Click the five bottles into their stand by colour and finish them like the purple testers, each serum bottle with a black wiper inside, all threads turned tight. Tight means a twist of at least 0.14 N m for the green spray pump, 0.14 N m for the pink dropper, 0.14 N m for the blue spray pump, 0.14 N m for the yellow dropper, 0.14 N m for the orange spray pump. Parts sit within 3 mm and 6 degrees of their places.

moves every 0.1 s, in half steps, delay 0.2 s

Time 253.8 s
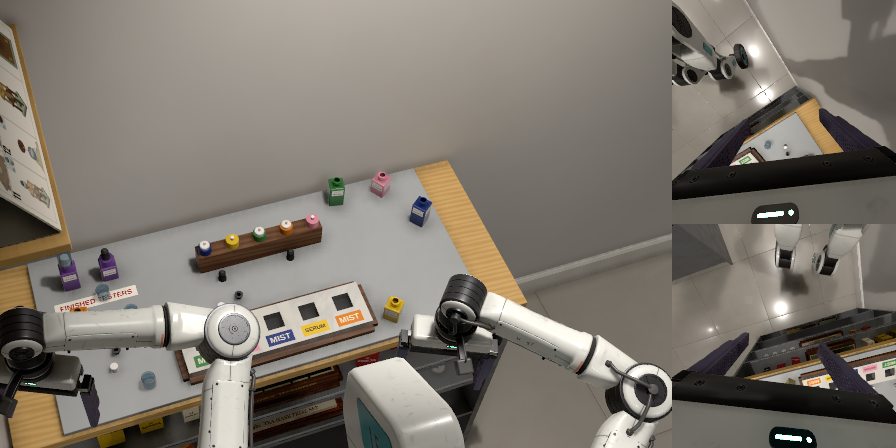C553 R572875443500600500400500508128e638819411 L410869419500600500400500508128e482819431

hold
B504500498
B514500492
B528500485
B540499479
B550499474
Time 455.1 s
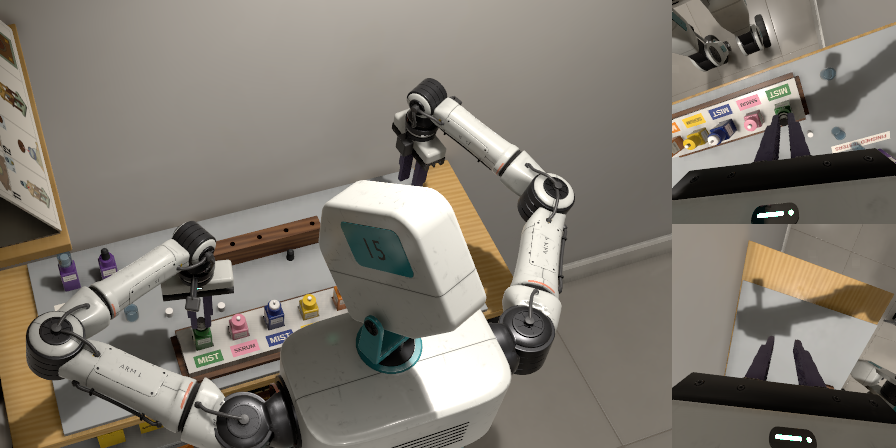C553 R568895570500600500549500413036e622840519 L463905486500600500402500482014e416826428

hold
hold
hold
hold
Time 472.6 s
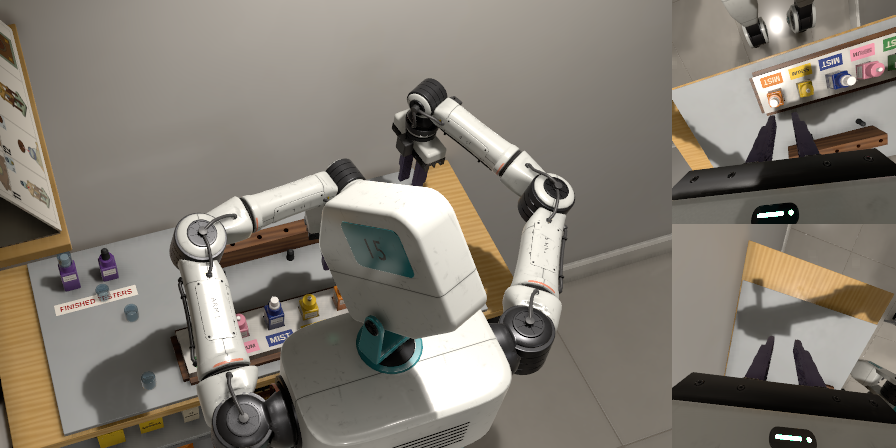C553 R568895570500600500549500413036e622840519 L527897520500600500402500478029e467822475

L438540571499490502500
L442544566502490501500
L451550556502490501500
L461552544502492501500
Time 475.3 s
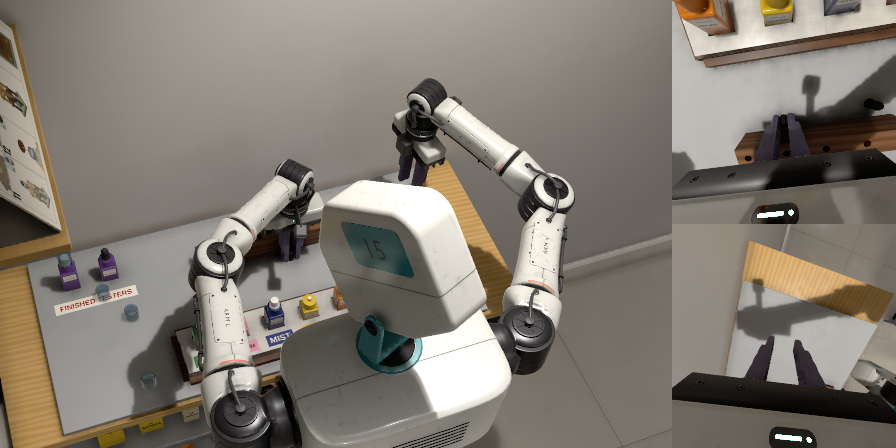C553 R568895570500600500549500413036e622840519 L506928543500600500406500465014e473844478

L501426496
L503428484
L509440465
L516452442e457454484
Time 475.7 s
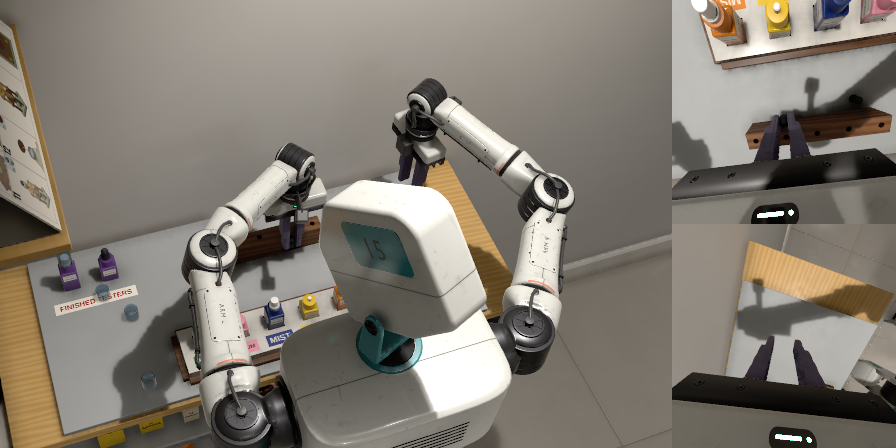C553 R568895570500600500549500413036e622840519 L506914543500600500406500465014e471837478

L521462421
L524474409
L525484405
L525492407
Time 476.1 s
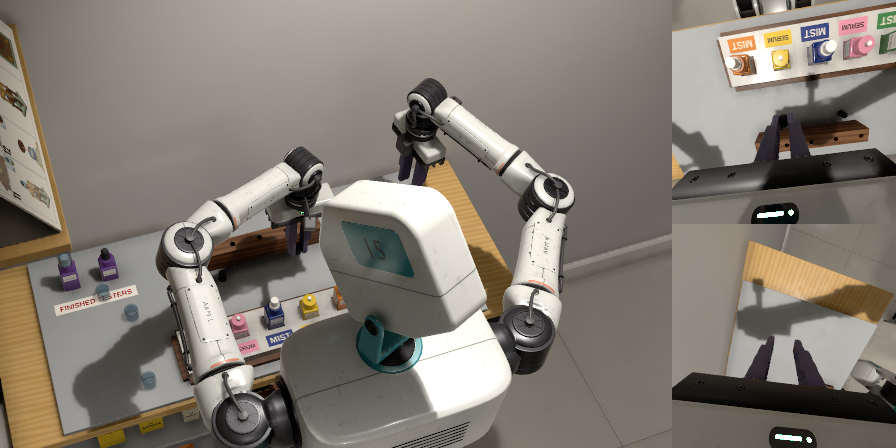C553 R568895570500600500549500413036e622840519 L510904529500600501406500465014e461827474

L522500415
L518510436
L513516458
L507516479
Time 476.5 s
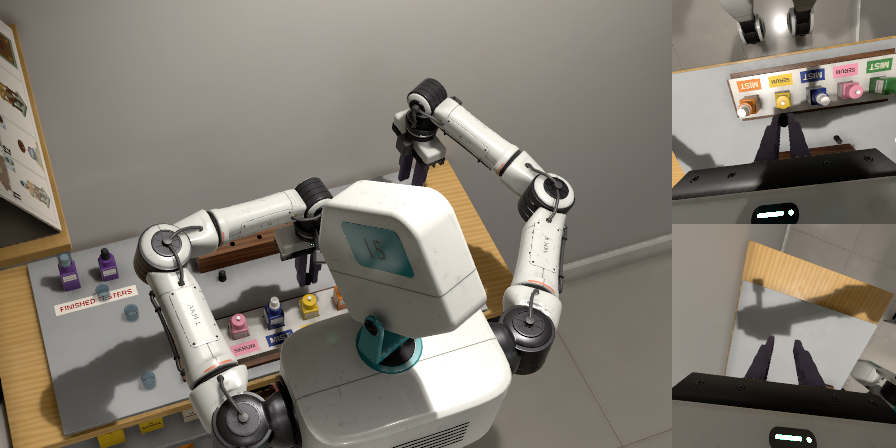C553 R568895570500600500549500413036e622840519 L515902510500600501406500465014e453823470

L502510492
L501506498
L500504500
hold
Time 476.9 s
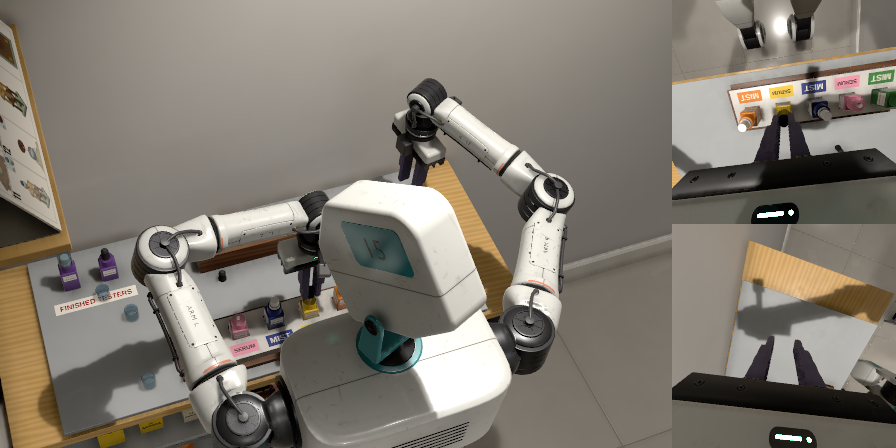C553 R568895570500600500549500413036e622840519 L516905505500600500406500465014e452824469

hold
L500500500
hold
L500502500
L500508500
L500514500
L500514500
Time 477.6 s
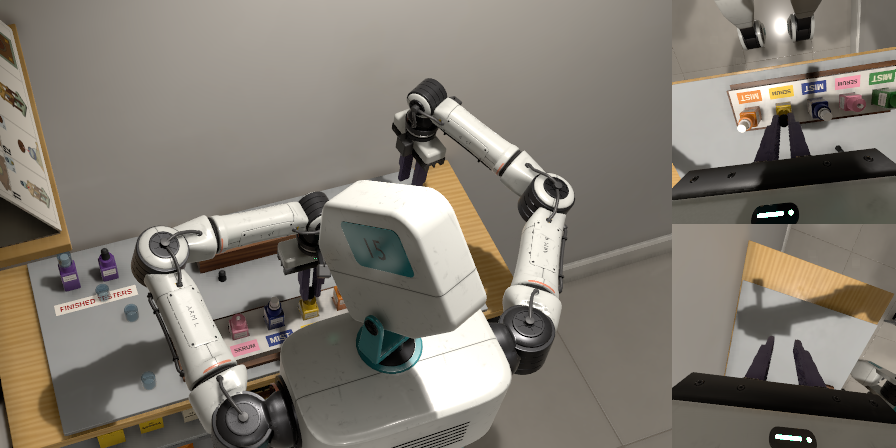C553 R568895570500600500549500413036e622840519 L516906505500600500406500465014e452824469

L500512500
hold
hold
hold
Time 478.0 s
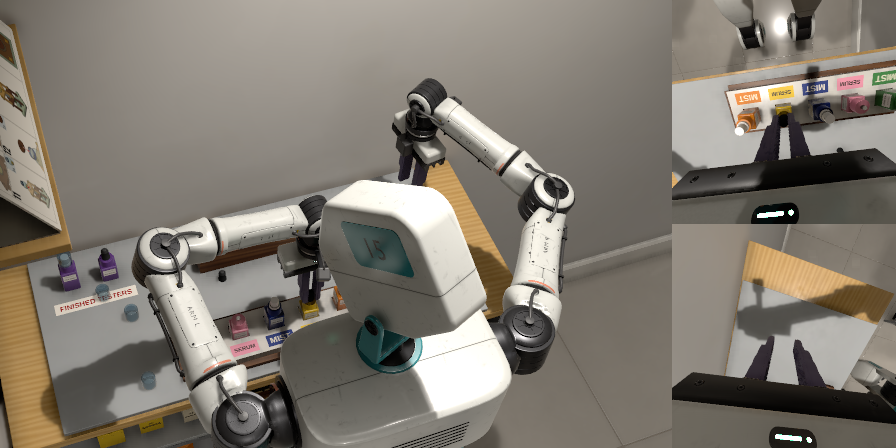C553 R568895570500600500549500413036e622840519 L516908506500600500406500465014e452826469

hold
L500510500
L500520500
L500522500
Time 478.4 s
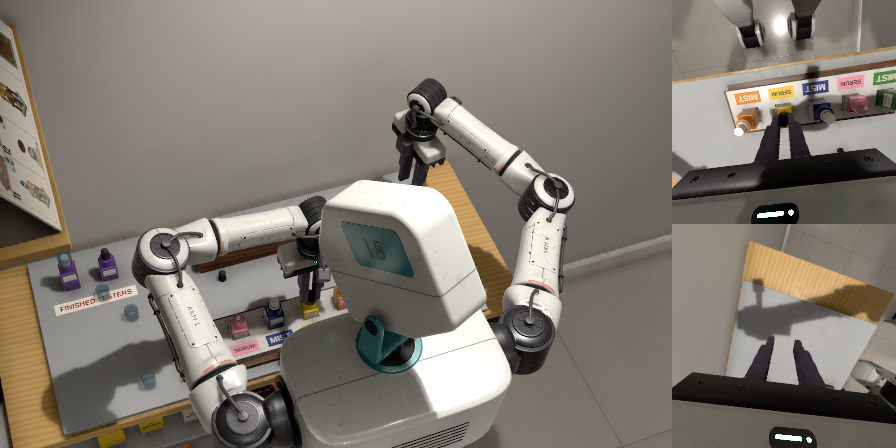C553 R568895570500600500549500413036e622840519 L516909506500600500406500465014e452826470

L501524498
hold
hold
L501514498
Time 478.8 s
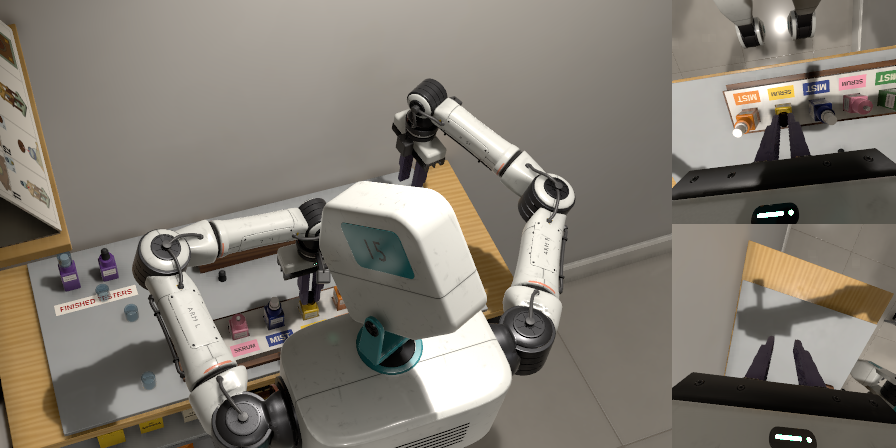C553 R568895569500600500549500413036e622840519 L516910506500600501406500465014e452827470

L500506500
L500500500
L500498500
L500496500
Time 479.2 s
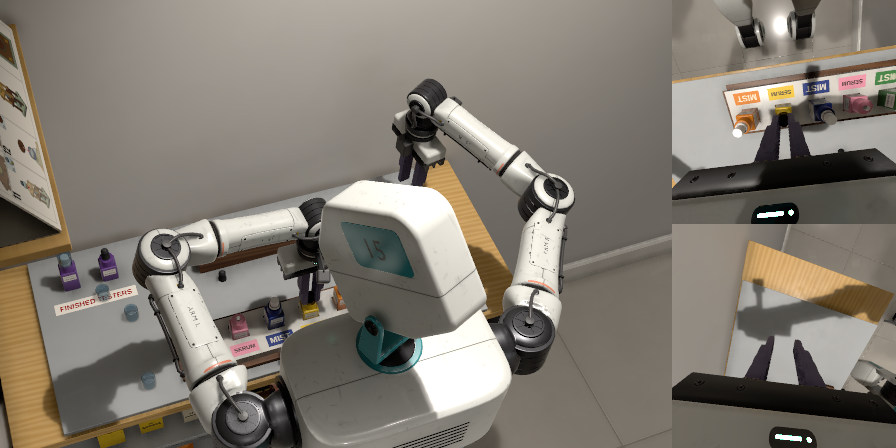C553 R568895570500600500549500413036e622840519 L516910506500600500406500465014e452827470

hold
hold
L500498500500500500511
L500500500
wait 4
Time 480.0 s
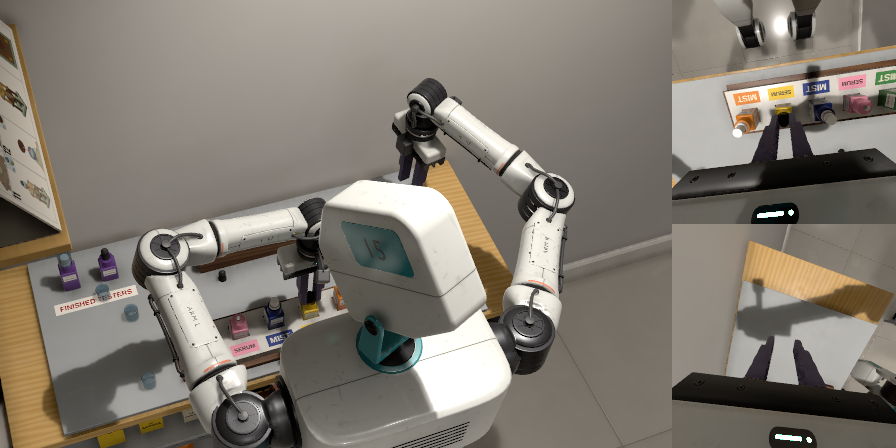C553 R568895570500600500549500413036e622840519 L516910506500600500406500466025e452827470

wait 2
L500484500e503486499
L500464500e503474497
L497454501
L490454505500500500504
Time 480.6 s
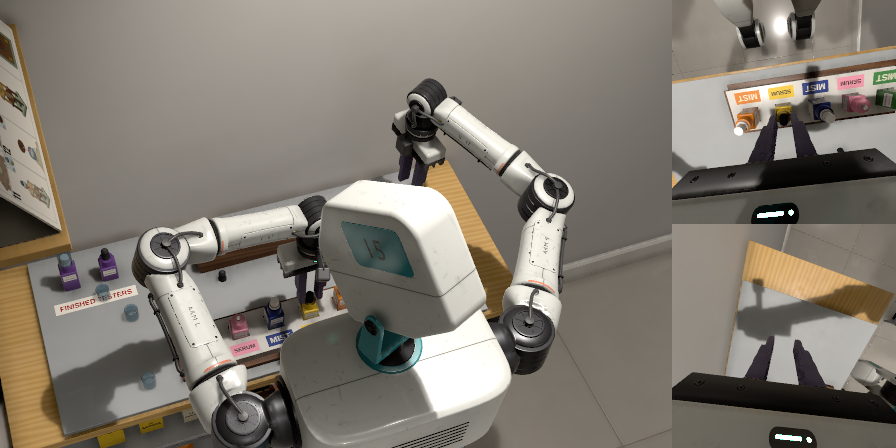C553 R568895570500600500549500413036e622840519 L516907506500600500406500465025e452826470

L466468516
L443488528
L426508536
L418520541
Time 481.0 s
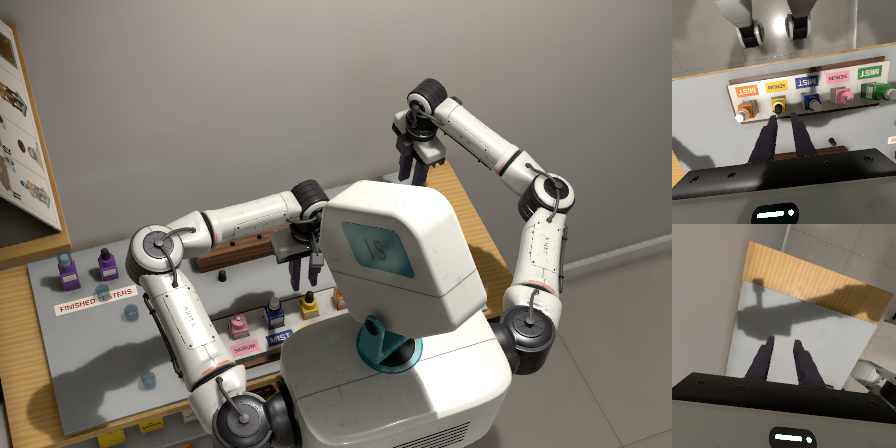C553 R568895570500600500549500413036e622840519 L511899508500600500406500466025e450821467

L415528543
L418532541
L418536539
L421538538
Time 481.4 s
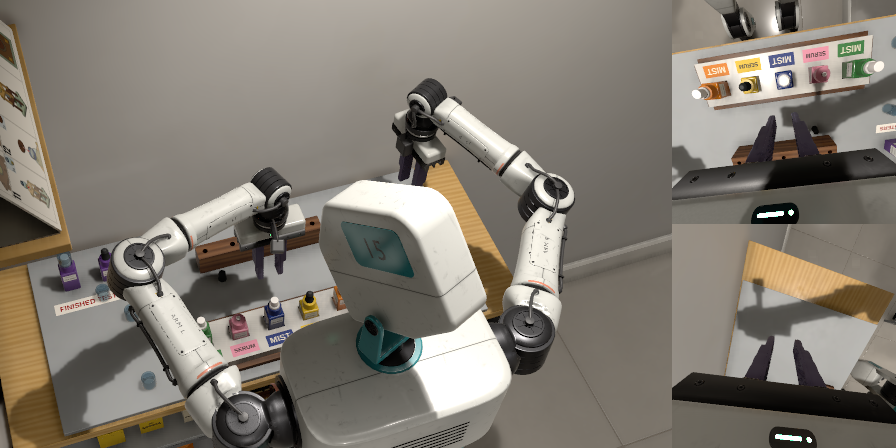C553 R568895570500600500549500413036e622840519 L493904517500600500406500466029e443825463

L426542536
L433542533
L452536525
L472528514
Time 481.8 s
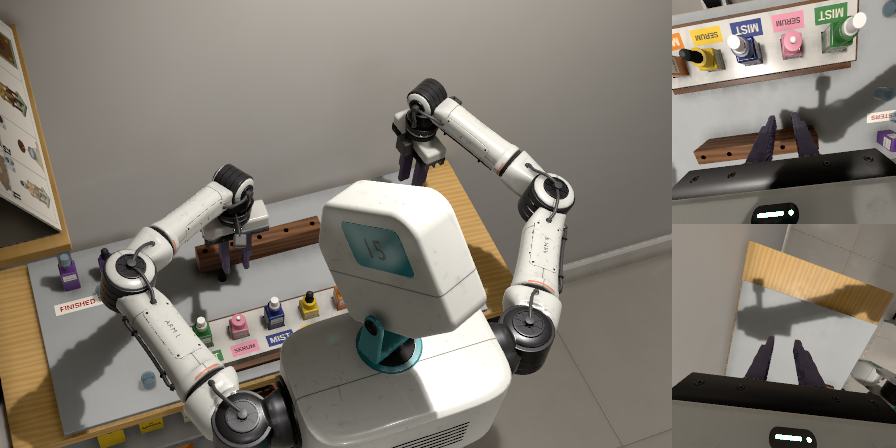C553 R568895570500600500549500413036e622840519 L476913525500600499406500466029e439831462

L487518508
L494510505
L497506501
hold
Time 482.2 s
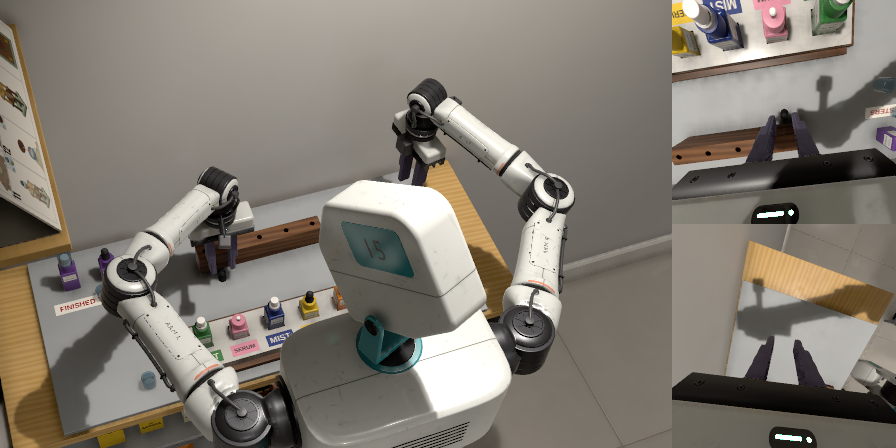C553 R568895570500600500549500413036e622840519 L470918528500600500406500466029e439835462

hold
hold
L500518500
L501536498
L501540498
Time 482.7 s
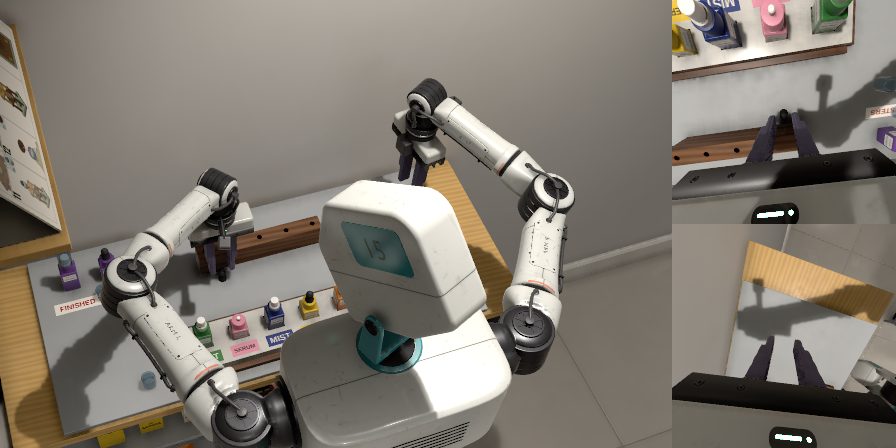C553 R568895570500600500549500413036e622840519 L470919528500600500406500466029e439835462

L502534501500500500478
L502524501e504506501
L500512500e503498503
hold
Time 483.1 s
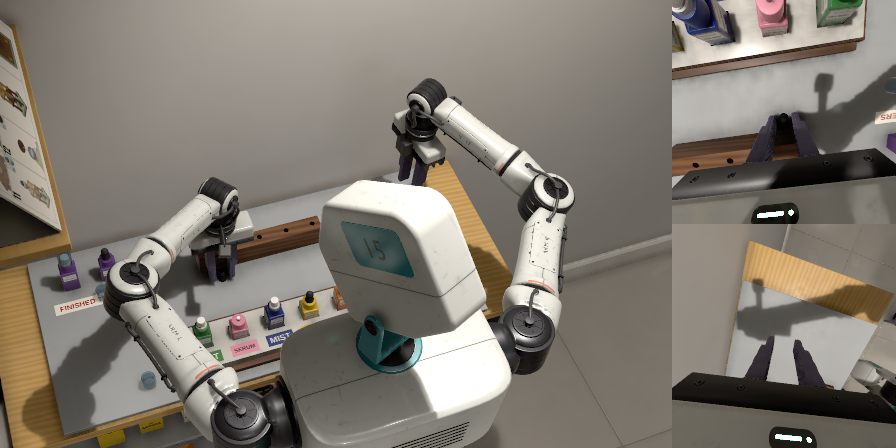C553 R568895570500600500549500413036e622840519 L470927528500600500406500466029e440840462

L500500500
hold
hold
hold
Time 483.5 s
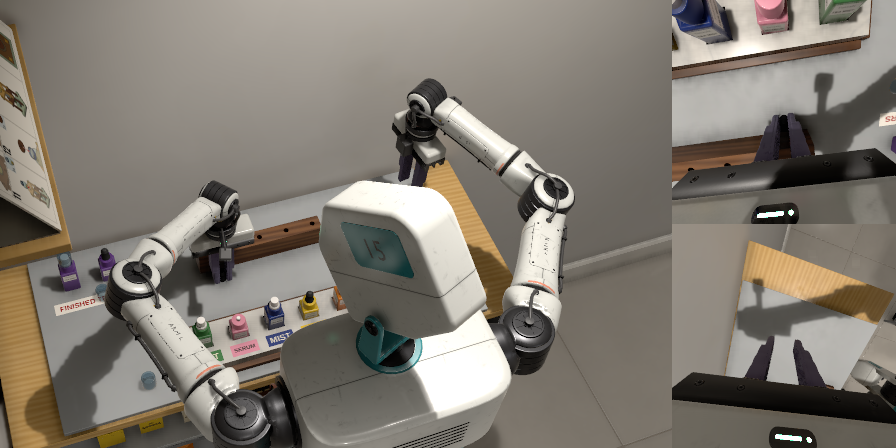C553 R568895570500600500549500413036e622840519 L470928528500600500406500466015e440839463

hold
L501480496
L504458489
L511440464
L519432439
L523434421
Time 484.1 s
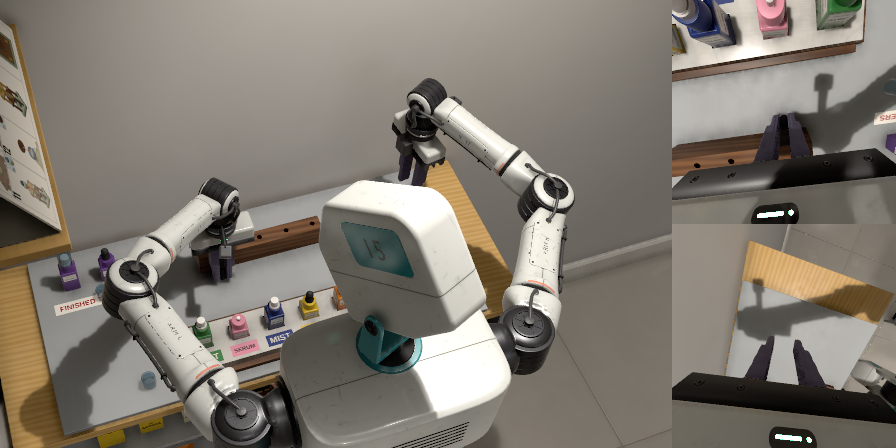C553 R568895570500600500549500413036e622840519 L470924527500600500406500466015e439837462

L526444412
L527452408
L529460408
L525476422e480480469
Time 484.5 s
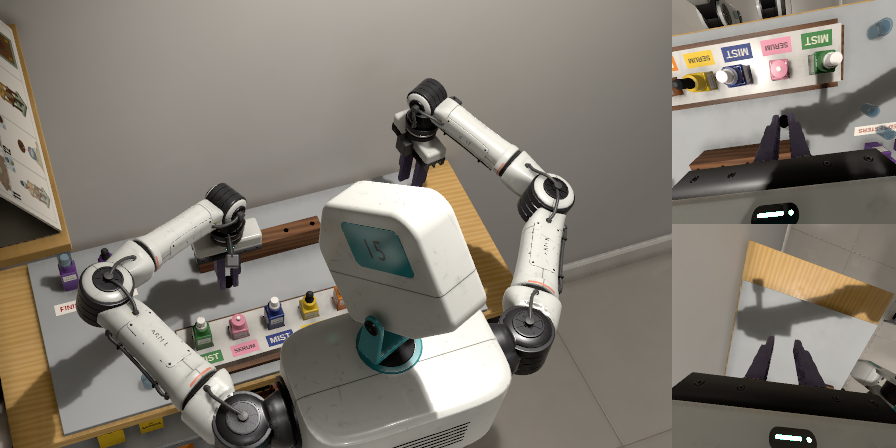C553 R568895570500600500549500413036e622840519 L475910511499600501406500466015e430828452

L518494443e488486479
L511504466
L505508485
L501508496
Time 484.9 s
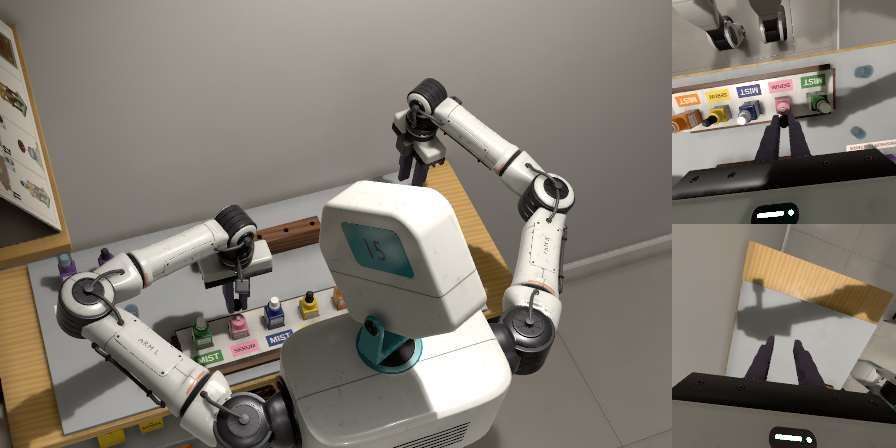C553 R568895570500600500549500413036e622840519 L480904494500600500406500466015e425824445

hold
L500502500
hold
hold
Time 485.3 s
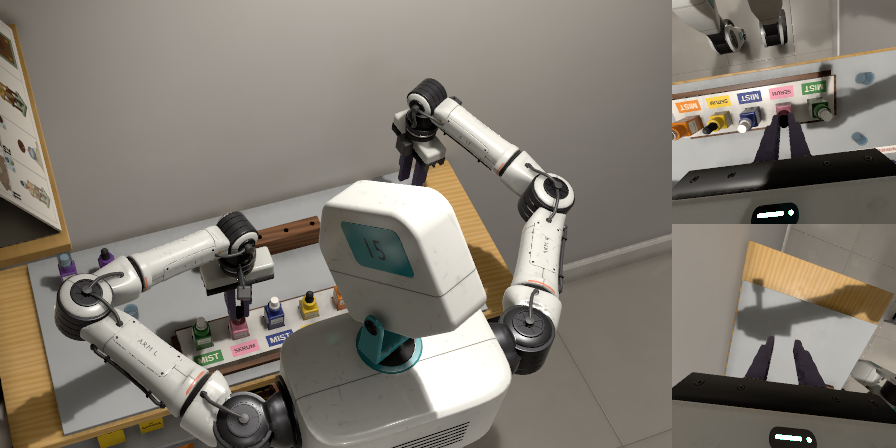C553 R568895570500600500549500413036e622840519 L481905492500600500406500466015e425824445

hold
L500512500
L498524499
L498530499
L499528502
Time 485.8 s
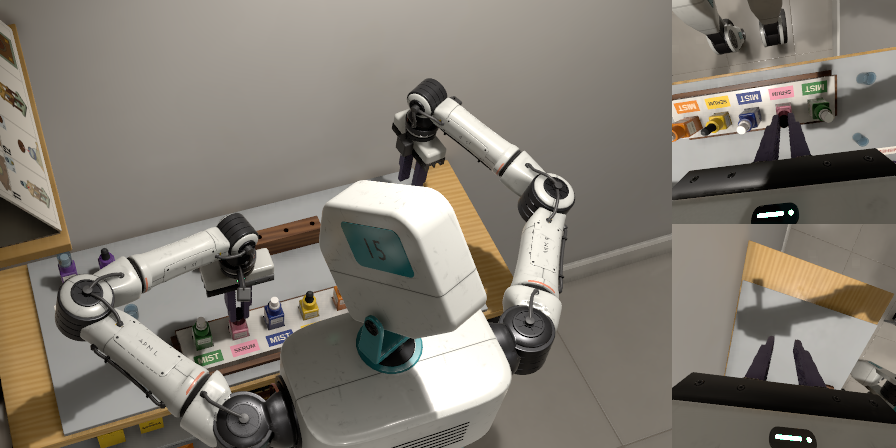C553 R568895570500600500549500413036e622840519 L481907492500600500406500466015e425825445

L500524500
L500528500
L500530500
hold
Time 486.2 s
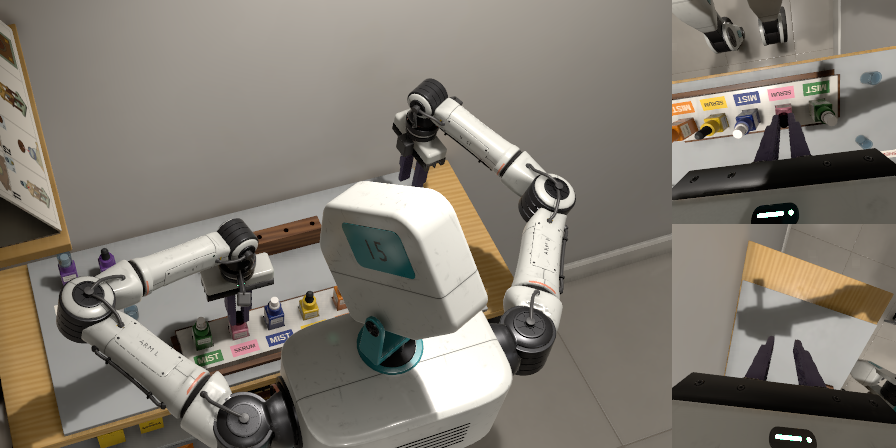C553 R568895569500600500549500413036e622840519 L481910492500600500406500465015e425827445

hold
hold
L501516498
L500506500
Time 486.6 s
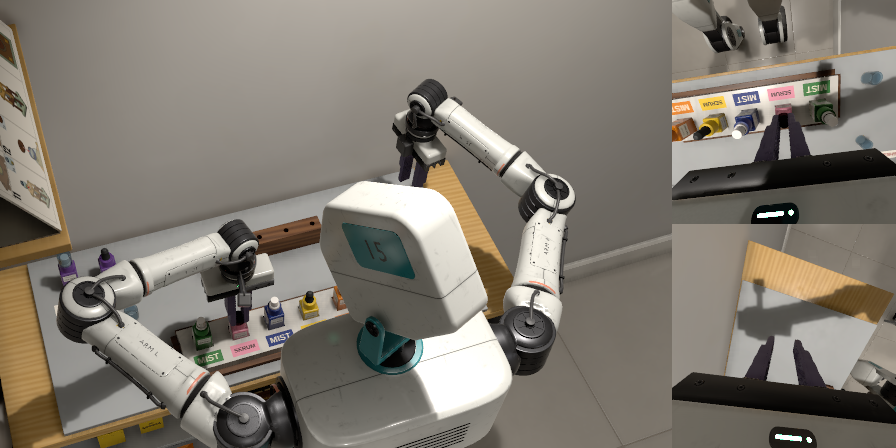C553 R568895569500600500549500413036e622840519 L481911493499600500406500465014e425827445

L500500500
L500496500
hold
hold
hold
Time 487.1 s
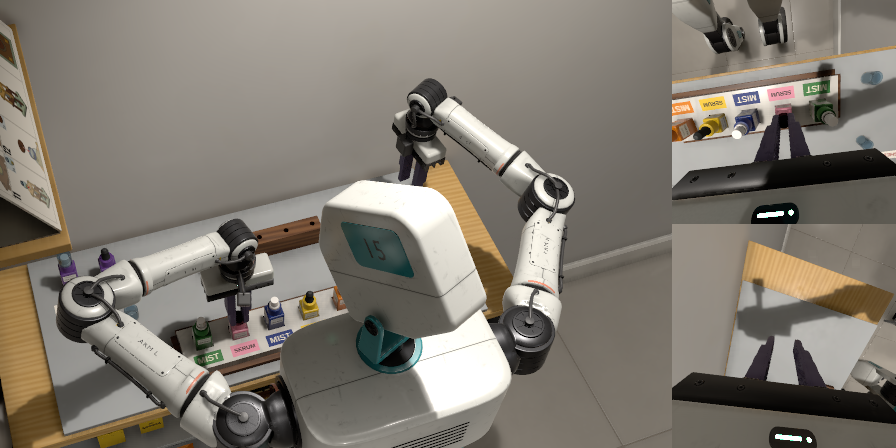C553 R568895570500600500549500413036e622840519 L481911493500600500406500466014e425827445

L500498500500500500511
L500500500
hold
hold
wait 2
